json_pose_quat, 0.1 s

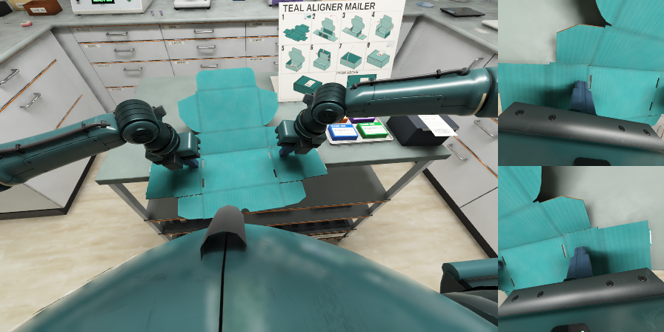R 474 -140 897, 26 25 -93, 7 -97 -24, 0. L 455 114 897, 28 -25 -93, -7 -97 23, 0. Base. Head -5 52. Camera 103 -7 1321, 61 -5 -79, -9 -100 0
{"right": {"position": [0.474, -0.140, 0.897], "rotation": [0.122, -0.983, -0.020, -0.137], "gripper": 0.000}, "left": {"position": [0.455, 0.114, 0.897], "rotation": [0.122, 0.982, -0.019, 0.143], "gripper": 0.000}, "base": [0.000, 0.000, 0.000], "head": [-0.089, 0.907]}

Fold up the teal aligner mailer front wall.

{"right": {"position": [0.481, -0.139, 0.891], "rotation": [0.121, -0.983, -0.020, -0.133]}, "left": {"position": [0.468, 0.116, 0.892], "rotation": [0.122, 0.983, -0.019, 0.139]}, "head": [-0.088, 0.906]}
